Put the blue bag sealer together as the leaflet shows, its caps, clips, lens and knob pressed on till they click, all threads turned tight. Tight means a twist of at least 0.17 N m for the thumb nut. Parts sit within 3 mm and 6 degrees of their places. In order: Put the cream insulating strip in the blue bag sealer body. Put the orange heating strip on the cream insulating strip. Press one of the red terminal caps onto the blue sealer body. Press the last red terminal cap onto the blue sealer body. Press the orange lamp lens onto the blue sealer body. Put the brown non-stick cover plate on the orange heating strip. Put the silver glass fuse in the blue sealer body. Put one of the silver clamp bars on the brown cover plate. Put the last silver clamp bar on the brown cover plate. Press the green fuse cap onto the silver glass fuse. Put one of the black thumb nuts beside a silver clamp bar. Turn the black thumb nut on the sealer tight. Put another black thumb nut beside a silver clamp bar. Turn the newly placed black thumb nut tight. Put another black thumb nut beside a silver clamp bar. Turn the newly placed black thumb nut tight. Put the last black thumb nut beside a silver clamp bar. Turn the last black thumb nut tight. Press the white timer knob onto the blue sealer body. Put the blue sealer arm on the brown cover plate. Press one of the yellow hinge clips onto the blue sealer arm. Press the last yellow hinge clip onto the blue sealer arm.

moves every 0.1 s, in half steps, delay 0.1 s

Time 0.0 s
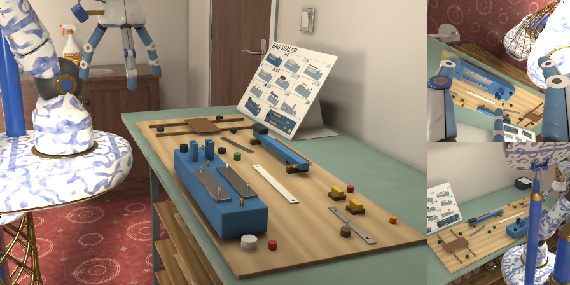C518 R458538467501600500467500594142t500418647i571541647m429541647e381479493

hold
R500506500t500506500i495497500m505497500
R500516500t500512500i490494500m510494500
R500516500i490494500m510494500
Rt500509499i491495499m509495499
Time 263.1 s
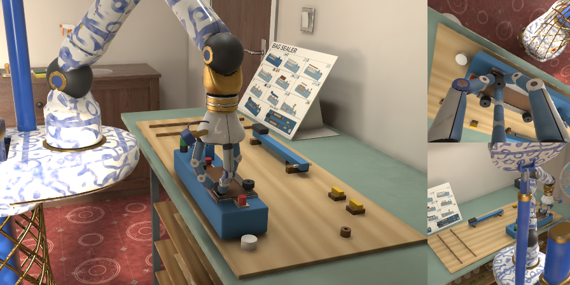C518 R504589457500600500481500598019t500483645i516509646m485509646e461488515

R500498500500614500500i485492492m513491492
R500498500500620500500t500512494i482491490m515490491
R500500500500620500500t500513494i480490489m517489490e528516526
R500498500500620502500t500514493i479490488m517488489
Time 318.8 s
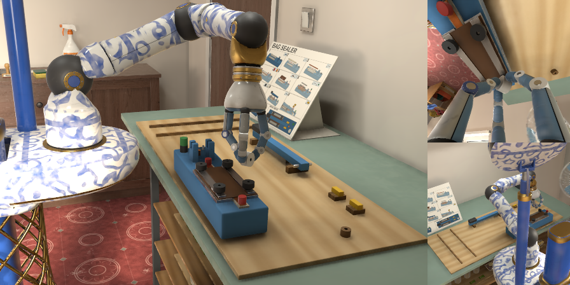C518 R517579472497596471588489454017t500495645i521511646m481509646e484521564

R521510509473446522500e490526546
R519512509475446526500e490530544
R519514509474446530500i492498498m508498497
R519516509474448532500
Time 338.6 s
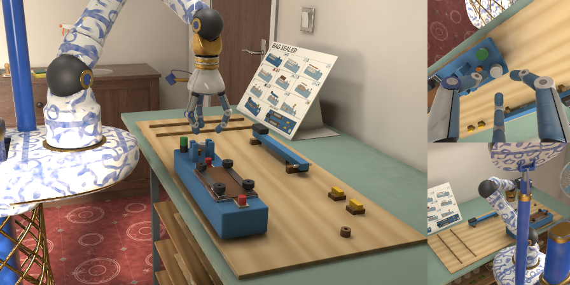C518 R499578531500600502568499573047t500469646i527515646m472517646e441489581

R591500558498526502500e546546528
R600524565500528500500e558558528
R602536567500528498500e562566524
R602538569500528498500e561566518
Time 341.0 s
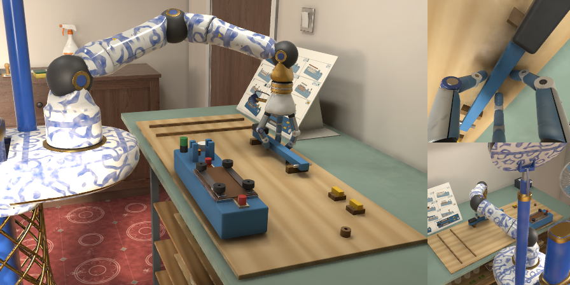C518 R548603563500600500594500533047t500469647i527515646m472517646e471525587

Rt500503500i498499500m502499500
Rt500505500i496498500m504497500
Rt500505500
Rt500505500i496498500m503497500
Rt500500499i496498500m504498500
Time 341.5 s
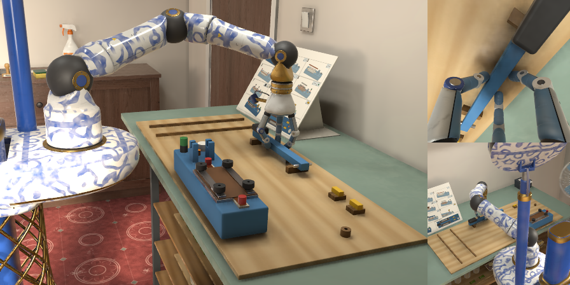C518 R548603563500600500594500533039t500473647i524513646m476514646e471525587

Rt500499499i496498500m504498500
Rt500499500i496498500m504498500
Rt500499500i496498500m504498500
Ri496498500m504498500
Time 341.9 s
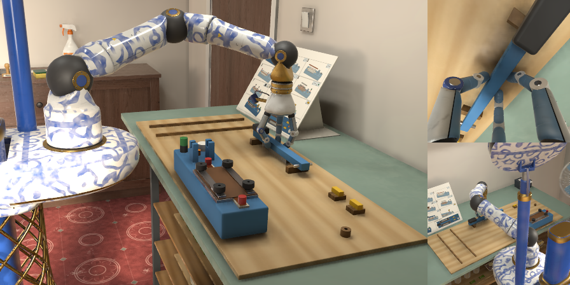C518 R548603563500600500594500533033t500472646i520512646m480512646e471525587

Rt500499500i496497500m504498500
Ri496497500m499500500
Ri496497500
Rt500503499i496497498m504497498
Rt500509497i489493494m512492495
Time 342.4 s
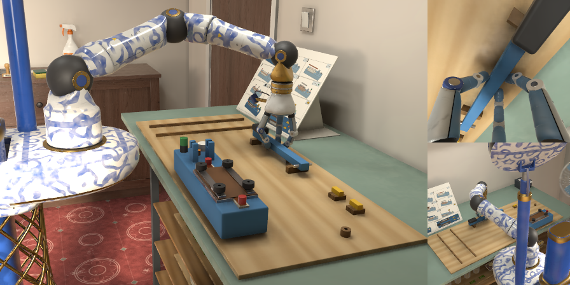C518 R548603563500600500594500533030t500471646i516510647m481511646e471525587

Rt500515494i484490489m519489490
Rt500515494i485490490
Rt500516494i490490494m510491494
Rt500517494i496491497m504491497
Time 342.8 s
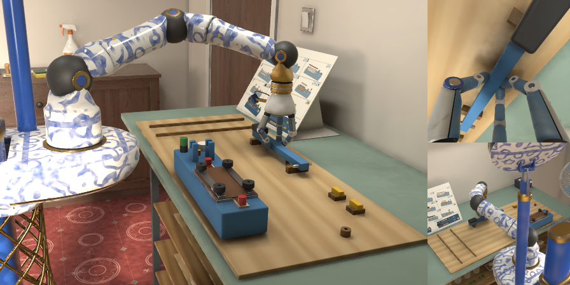C518 R548603563500600500594500533016t500473646i506508642m493508642e471525587

Rt500517493i497490497m503491497
Rt500516494i497489496m503490497
hold
R500498500i497488496m503489496
R500490500
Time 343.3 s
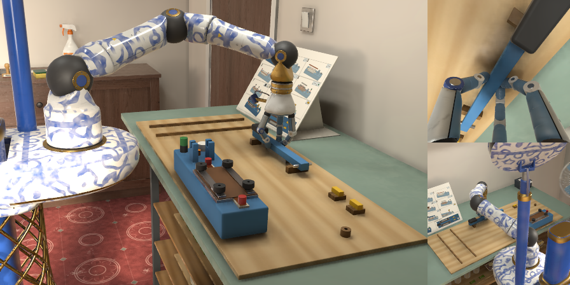C518 R548603563500600500594500533016t500473646i507508643m493508643e471525587

R500478498i498488496m502489496
R499460496500502500500e496488499
R497448492500508500500i491492493m509492493e492482499
R491432481500520500500e489472495
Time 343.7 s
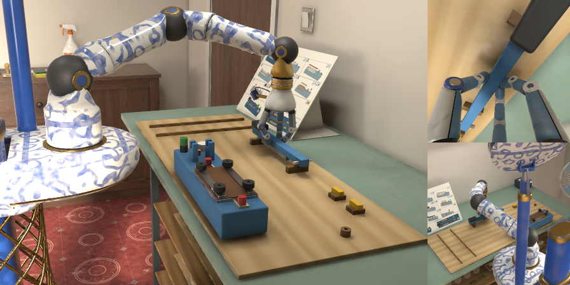C518 R548598563500600500595500532016t500472647i507507643m492507643e470523587

R483422464500536500500
R472422441498556500500
R465428426498574500500e488468489
R460438413500586500500e494478489
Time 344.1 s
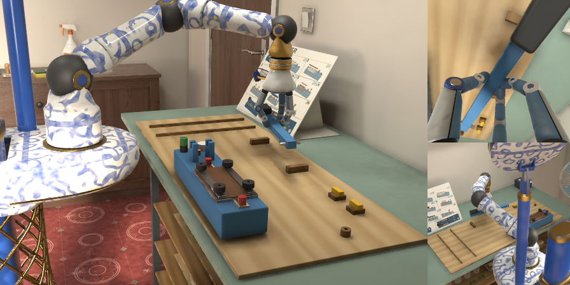C518 R543583554500600500600500501015t500473646i506508643m493508643e468515585

R456448405500596502500e502486486
R454458399498600502500e508490483
R453468397498602502500e513494480
R451474396498604502500e519500477
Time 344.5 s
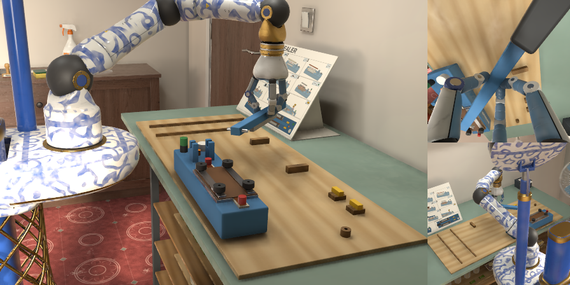C518 R534573534500600500578500437015t500473646i506508643m493508643e469512582

R451478394498604500500e524506472
R451480394498604500500e530508466
R451482394500606500500e535510459
R451484394500606502500e538512452
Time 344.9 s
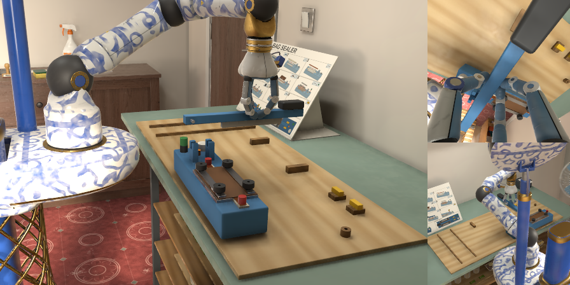C518 R524568512500600500514500401015t500473646i506508643m493508643e474513575

R451490396498604502500e539516448
R451496396498606502500e540520442
R451504396498604500500e540522436
R456514403498594500500e538526436
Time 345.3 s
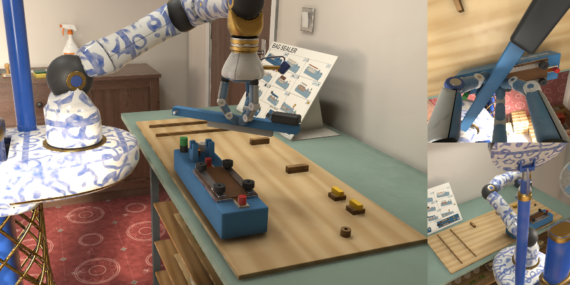C518 R514567490500600501441501419015t500473646i506508643m493508643e483517562

R462526418498582500500e532528443
R471538439498564500500e526530458
R480546458498544500500e518528473
R489542477498524500500e512526488
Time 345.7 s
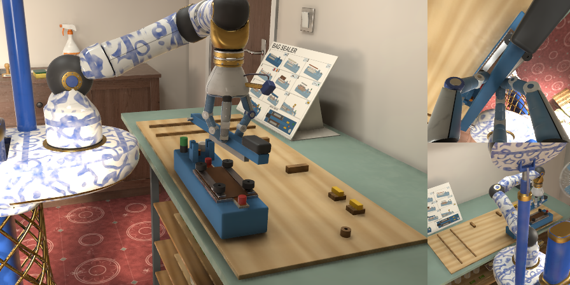C518 R506574475500600500408500461015t500473646i506508643m493508643e488523553

R494532489500510500500
R498518498
hold
hold
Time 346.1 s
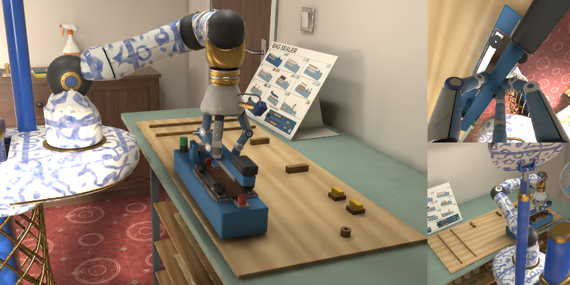C518 R505580472500600500405500468015t500473646i506508643m493508643e489525552

hold
hold
hold
R497502496501500494500
R495508495502498488500
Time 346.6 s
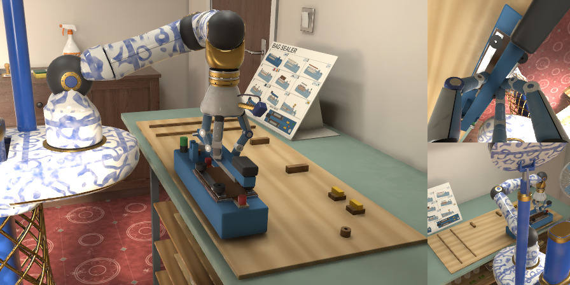C518 R505580472500600500405500468015t500473646i506508643m493508643e489525552

R495510497
R498512500
R500514500
R500518500
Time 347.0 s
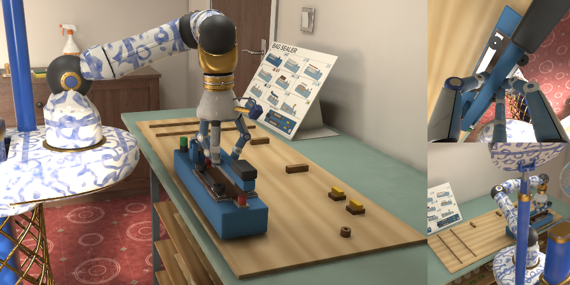C518 R505583472505600501406505467015t500473646i506508643m493508643e489525552

R498518500
R500518500500500498500
R500510500
hold
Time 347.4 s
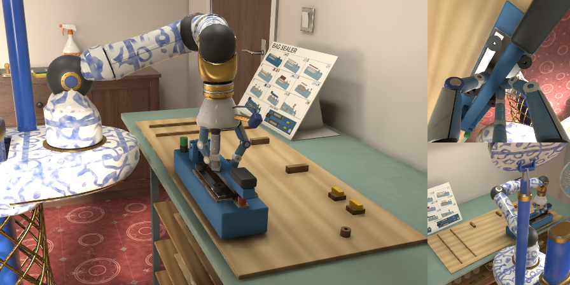C518 R505587472506600501406506467015t500473646i506508643m493508643e490526552

hold
hold
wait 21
R500500500t500512496i494493496m506493496
Rt500504499i498498499m502498499
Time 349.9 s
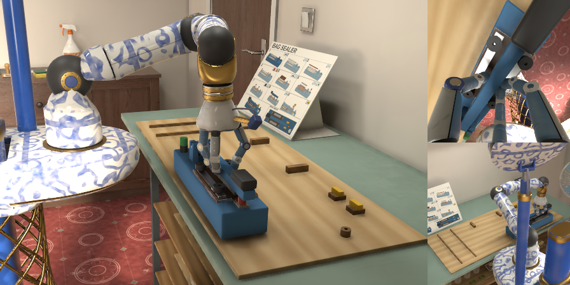C518 R505587472506600501406506467015t500473646i506508643m493508643e490526552

Rt500499500i501500500m499500500
Rt500499500i501501500m499501500
Rt500498500i502501500m498501500
Rt500498500i502501500m498501500
Rt500495500i508503501m492503501
Rt500493499i517507502m484506502
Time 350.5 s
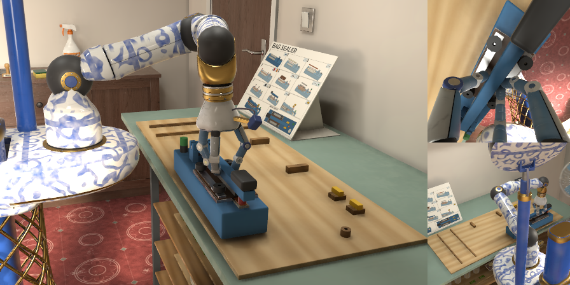C518 R505587472506600501406506467021t500470647i508510643m491510643e490526552

Rt500496500i517506503m484506503
Rt500499500
Rt500503500i507502501m493502501
Rt500503500i504501501m497501501
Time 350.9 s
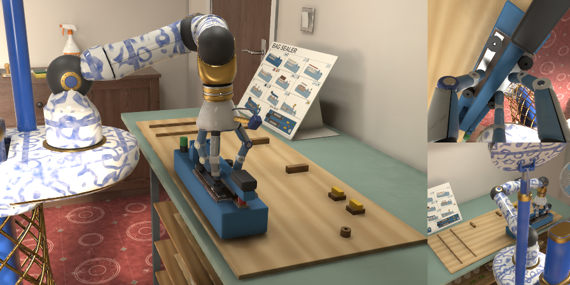C518 R505587472506600501406506467046t500465647i525516646m475515646e490526552

Rm498500501
hold
Rm499500500
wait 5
R500488500e502502498
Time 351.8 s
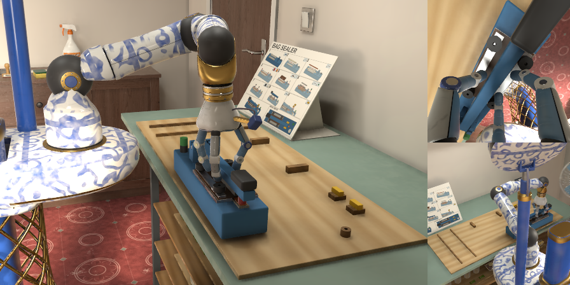C518 R505587472506600501406506467048t500468647i527516647m472516647e490526552

R500474500
R500460500500500502500
R500450500
R500444500499500506500
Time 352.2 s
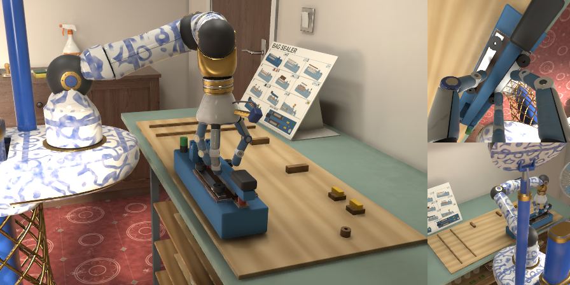C518 R505581472505600501406506467048t500468647i527516647m472516647e489523552

R500446500497500508500e495488495
R502466500499500508500
hold
R500498498500500502500
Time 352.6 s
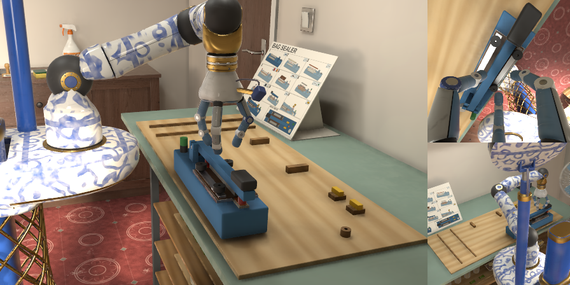C518 R505572472501600500406501467048t500468647i527516647m472516647e488522551

hold
hold
hold
B500498500
B500493500
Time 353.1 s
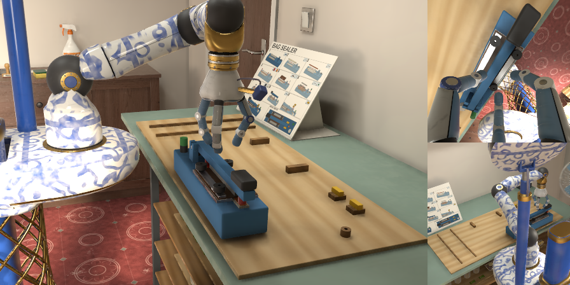C518 R505572472500600500406500467048t500468647i527516647m472516647e488522551

B500486500
B499478500
B499470500
B499463500
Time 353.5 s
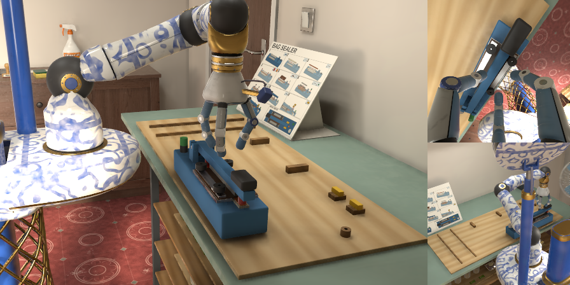C518 R507572464500600500406500467048t500468647i527516647m472516647e491522542

B499458500
B499453500
B499448501
B499445501
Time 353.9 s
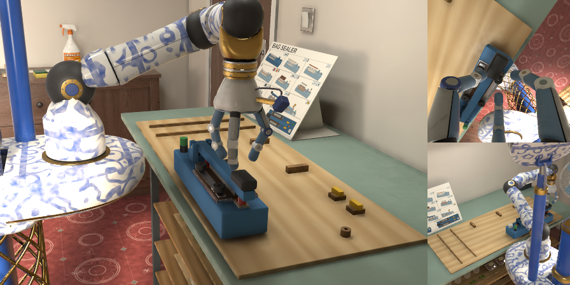C518 R514572445500600500406500467048t500468647i527516647m472516647e497522524

B499443500
B499442500
B499441500
B499443500
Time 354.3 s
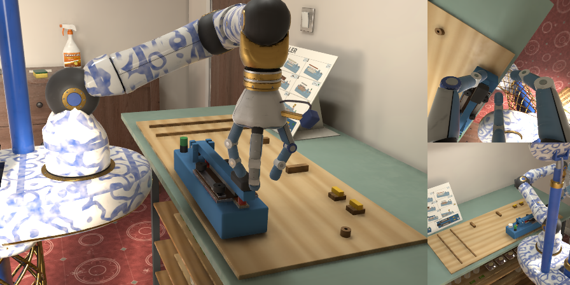C518 R522572423500600500406500467048t500468647i527516647m472516647e505522502

B499446500
B499450501
B499454501
B499460500
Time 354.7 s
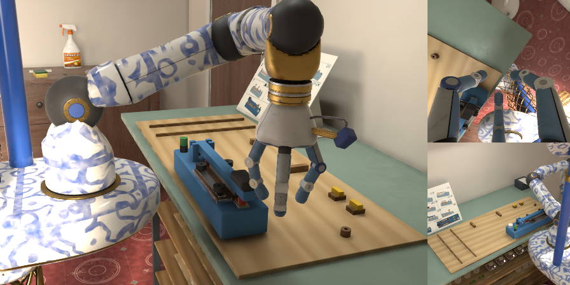C518 R528572403500600500406500467048t500468647i527516647m472516647e511522482

B499465500
B499472500
B499480500
B500489500
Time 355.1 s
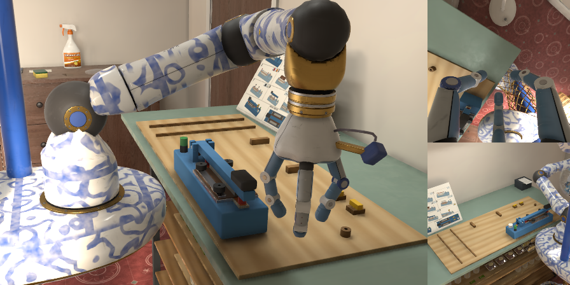C518 R532572391500600500406500467048t500468647i527516647m472516647e515522470

hold
hold
hold
hold
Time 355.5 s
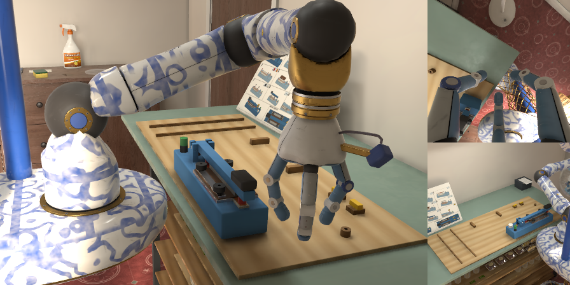C518 R532572390500600500406500467048t500468647i527516647m472516647e515522469

hold
hold
R503486506500496500500t500504500i497498500m503498500
R508476517500492500500t500505500i496497500m504498500
R525486547500476500500t500505500i496497500m504498500
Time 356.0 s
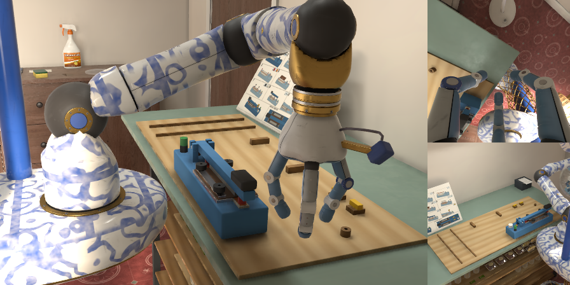C518 R533570392500600500407500464043t500471647i526515647m474515647e515520470

R543506579500458500500t500502500i499499500m501499500e484502561
R555522603500446500500t500504499i495497499m505497499e479510578
R560530613500440500500t500502500i498499500m502499500e475514580
R563534616500438500500t500503499i497498499m503498499e470514577
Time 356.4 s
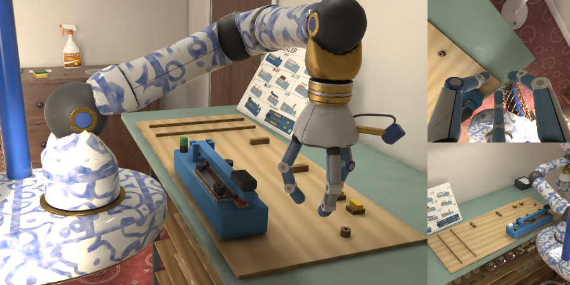C518 R544573411500600500425500434034t500475646i522512646m478513646e510522485

R563536618502438500500t500506499i493496498m506496498e471516569
R561538619502438500500t500499500i501500500m500500501
R563538616502438500500t500498501i502501501m499501501
R563538616502438500500e476516544
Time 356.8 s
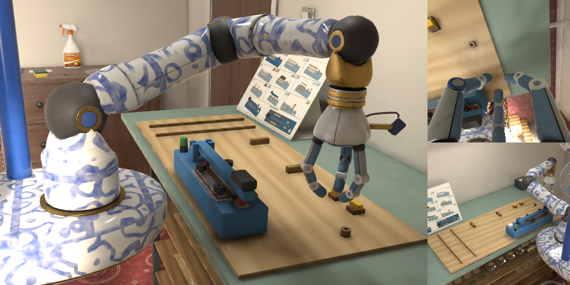C518 R557581436499600500461499408031t500476646i520511646m480512646e504525498

R563538616502438498500e483522537
R563540616502438498500e486524530
R562542613502438498500e491522521
R557542605502442500500e500524512
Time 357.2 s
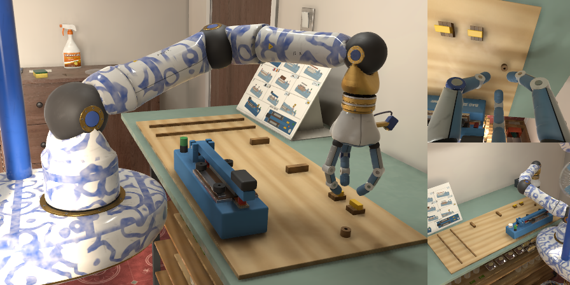C518 R570589460500600499505499400034t500475647i522512647m478513647e502530504

R549538594502450500500e503524508
R538532567502464498500
R524526541502478498500
R510514517502490498500
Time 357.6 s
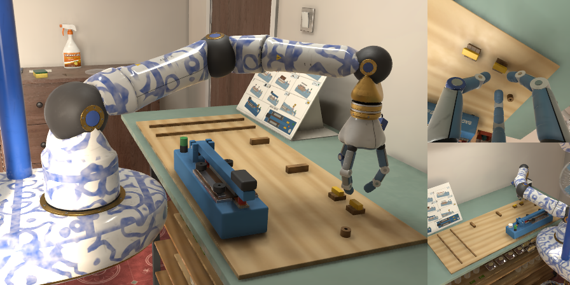C518 R578596475499600499532500405034t500475647i522512647m478513647e502534505

hold
hold
hold
hold
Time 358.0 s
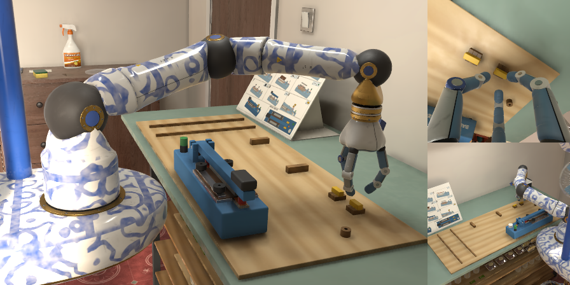C518 R578597475500600500534500406034t500475647i522512647m478513647e502534506

R500500500
R502502500
R504512497
R505522495
R504528497
R502530500
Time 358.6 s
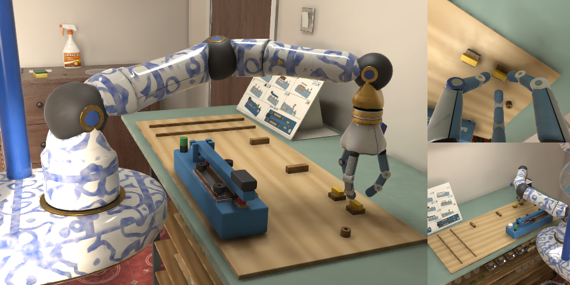C518 R579600475500600500533500406034t500475647i522512647m478513647e503536505

R500526500
R500518500
R500510500
hold
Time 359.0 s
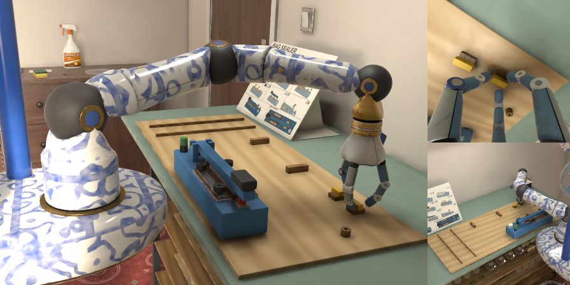C518 R579605475500600500533500406034t500475647i522512647m478513647e503538505

hold
Rt500503500i497499500m502499500
Rt500505500i495498500m504497500
Rt500505500
Rt500505500i495497500m504497500
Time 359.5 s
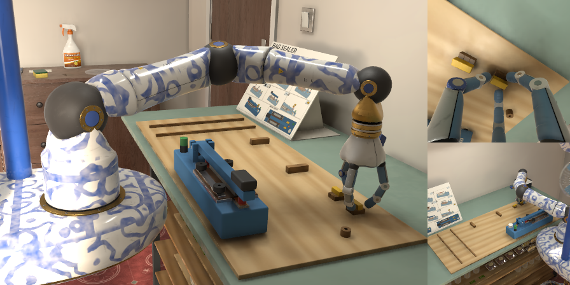C518 R579605475500600500533500406029t500478647i519511647m480511647e503538505

Rt500505500i496497500m505498500
Rt500501500i496497500m505498500
Rt500500499i495497500m505498500
Ri495497500m505497500
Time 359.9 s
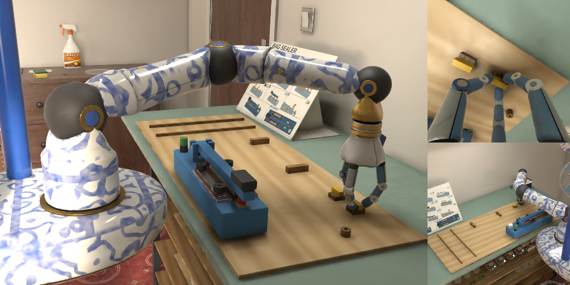C518 R579605475500600500534500406020t500480647i515508647m485509647e503538505

Ri495497500m500499500
Rt500502500i498499499m502499499
Rt500506498i494497496m507497496
Rt500508497i492496495m510495495
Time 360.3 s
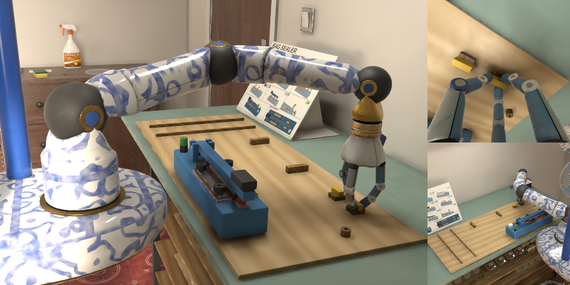C518 R579605475500600500533500406018t500479647i512506647m486508647e503538505

hold
hold
R500490498
R498480500e498500502
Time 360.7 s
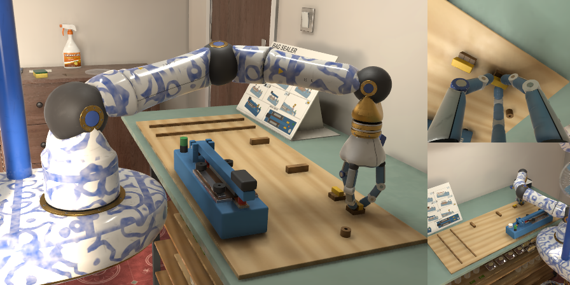C518 R579605475500600500533500406015t500481646i512506646m487507647e503538505

R488474504m508496496e491494509
R475474512
R451466523
R428462534
